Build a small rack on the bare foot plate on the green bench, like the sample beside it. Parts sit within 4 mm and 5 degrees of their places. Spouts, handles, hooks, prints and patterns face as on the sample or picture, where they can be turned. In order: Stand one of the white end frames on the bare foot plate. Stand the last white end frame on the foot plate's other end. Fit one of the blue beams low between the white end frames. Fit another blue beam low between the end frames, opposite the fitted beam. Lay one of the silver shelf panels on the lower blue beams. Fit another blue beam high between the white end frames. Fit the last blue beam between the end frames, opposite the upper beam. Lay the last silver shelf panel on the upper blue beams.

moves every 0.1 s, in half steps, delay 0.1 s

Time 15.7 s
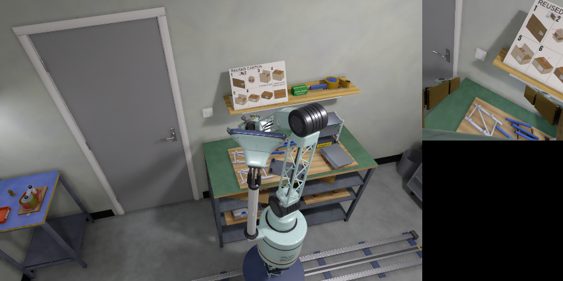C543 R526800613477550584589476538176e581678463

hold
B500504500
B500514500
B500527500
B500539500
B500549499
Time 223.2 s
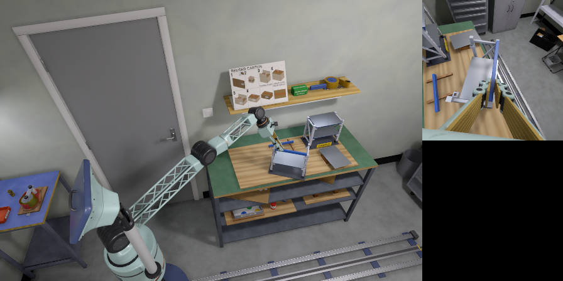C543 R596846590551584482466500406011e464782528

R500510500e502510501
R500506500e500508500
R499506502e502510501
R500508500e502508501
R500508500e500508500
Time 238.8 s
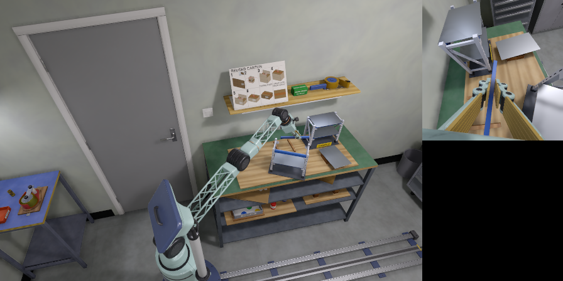C543 R644865640554583516493523403011e517817545

R500462500e500464500
R500464500e500462500
R500464500e500464500
R500464500e500462500
R500464500e500464500
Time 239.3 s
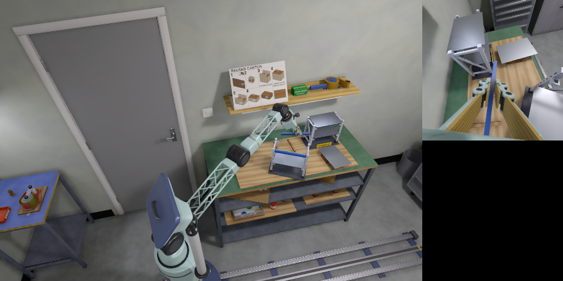C543 R644856640554583516493523403011e517809545

R500462500e500464500
R500464500e500462500
R500462500e500464500
R500460500e502464501
R500460500e500460500
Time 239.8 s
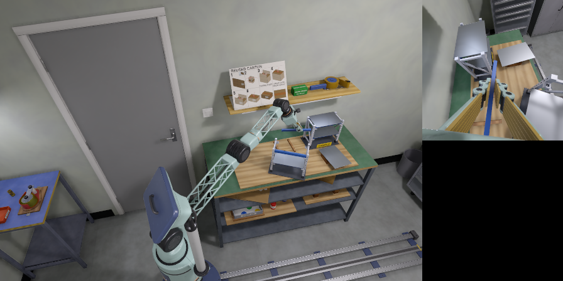C543 R644846640554583516493523403011e517799545

R500462500e500458500
R500462500e500456500
R500460500e500458500
R500458500e500456500
R500456500e500460500
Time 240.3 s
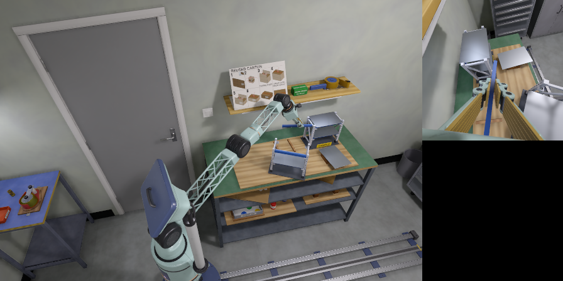C543 R644835640554583516493523403011e517788545

R500458500e500460500
R500462500e500456500
R500464500e497444497
R498470499e495440496
R500480500e497460497
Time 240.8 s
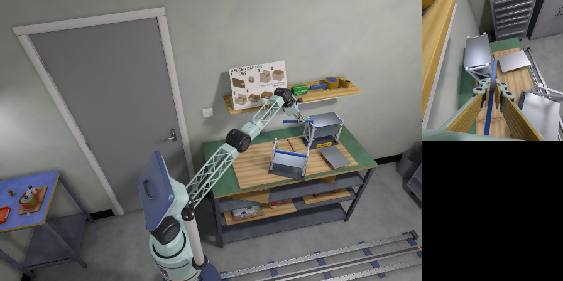C543 R644824640554583516493523403011e516776544

Re501484498
hold
hold
hold
hold
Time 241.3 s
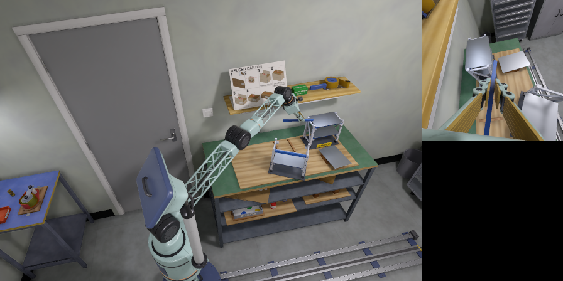C543 R644822640554583516493523403011e516770544

B501499500
B508495500
B520487500
B531479500
B536476500
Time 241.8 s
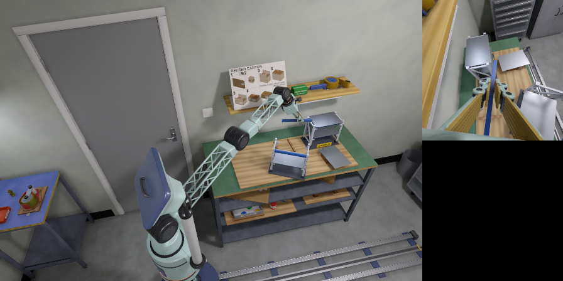C543 R640822639553583516493523403011e512771543

B532479500
R500500500 B522486499
hold
hold
hold
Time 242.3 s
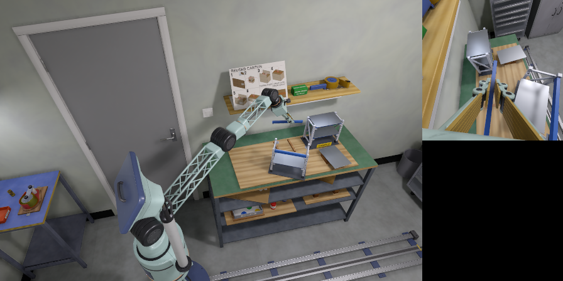C543 R623821637555582516493524403011e495768540

hold
hold
hold
hold
hold
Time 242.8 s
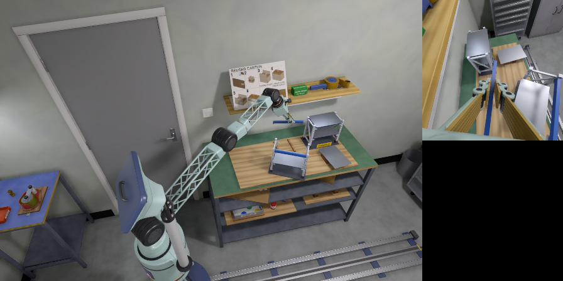C543 R624822637554583516493523403011e496769540

R505512487497506501500
R510528474496512500500
R515546461493518502500
R511546447493522502500
R514562439491526501500
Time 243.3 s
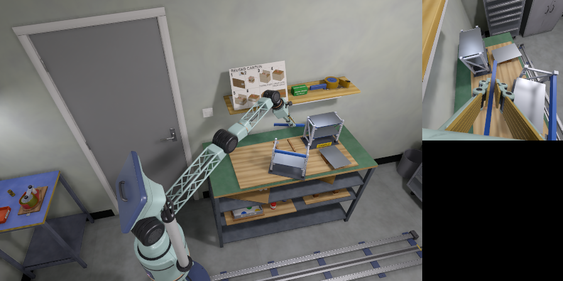C543 R626827631554583510485521403011e497775541

R510562433491528501500
R509558441491526501500
R501556445490522503500
R505538463494516500500
R497520473495510502500
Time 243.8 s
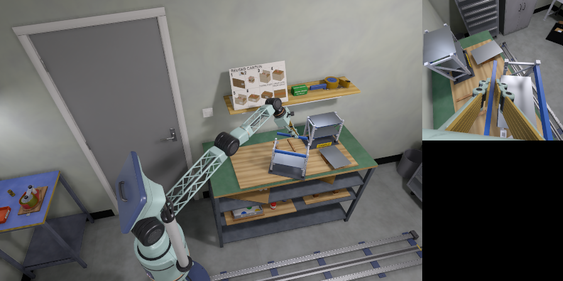C543 R630843616554584492463515408011e499779540

R500512487
hold
hold
hold
hold
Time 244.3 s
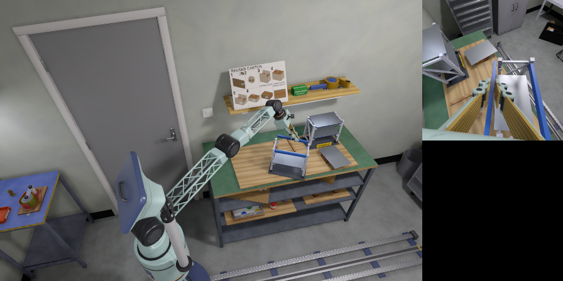C543 R630846613553584488459513410011e500783541

hold
hold
R502498501
hold
hold
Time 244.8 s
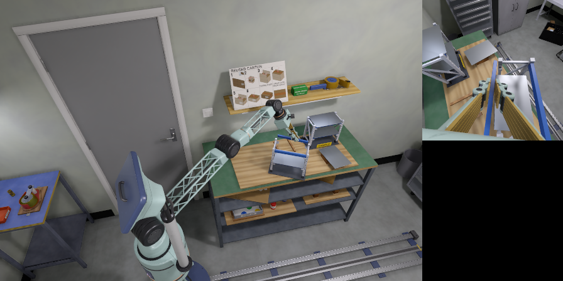C543 R630845613553584488459513410011e500784541

hold
hold
R496498494497502501500
R492496486493502502500
R493498480493500502500e499492502
R493498480493500502500e498480499
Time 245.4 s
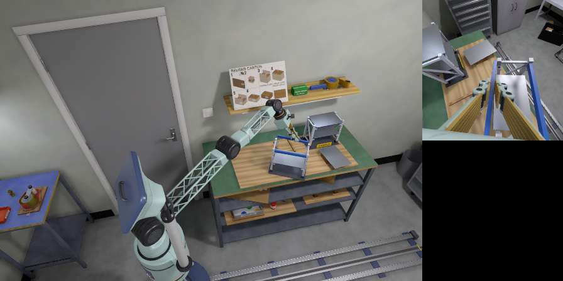C543 R629845612552584486459511410011e501788542

R497498486495498502500e501492498
R503500493495496502500e503502497
R501504492495494502500e504508501
R500502496493492502500
R497502497493492502500
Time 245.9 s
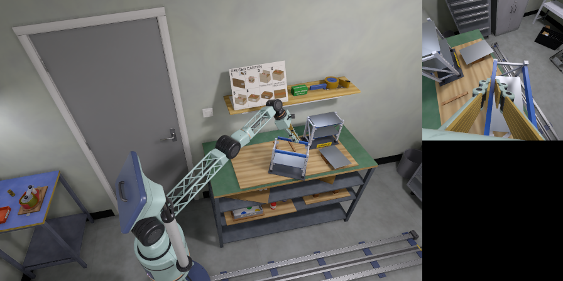C543 R629845608551584483462505408011e501786541

R497500497493494502500
hold
hold
R498498499500500500500
hold
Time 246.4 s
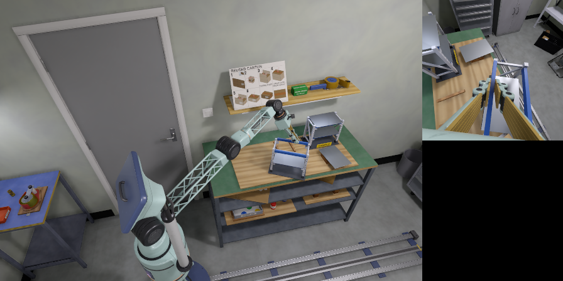C543 R629846608551584482466501406011e501788541

hold
R498502499
R498502499
R498500499499498502500
hold
